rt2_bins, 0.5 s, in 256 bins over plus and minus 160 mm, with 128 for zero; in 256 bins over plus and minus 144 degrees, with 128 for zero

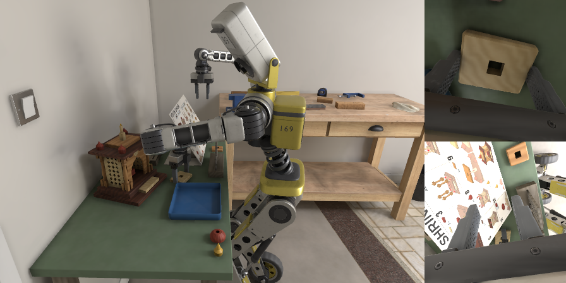R 370 -293 308, 0 0 -100, -99 -12 0, 42. L 369 37 19, 0 0 -100, -15 -99 0, 85. Base. Camera -61 1015 633, 26 -89 -39, -96 -28 0

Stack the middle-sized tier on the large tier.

0 128 128 128 128 128 128 157 129 129 151 128 128 128 81 128 128 128
